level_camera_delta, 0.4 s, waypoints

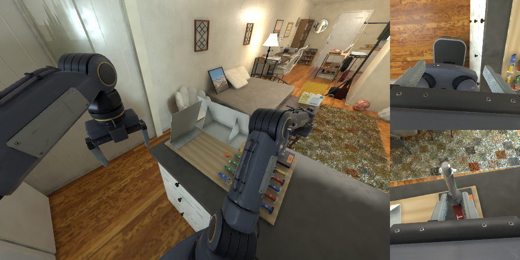R 568 479 572, 48 77 43, 67 0 -75, 26. L -203 294 265, 0 100 0, 80 0 60, 110. Base. Camera 700, 0 62 78, 100 0 0

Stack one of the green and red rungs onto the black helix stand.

R499593501500506500474 L500500500 B500500500
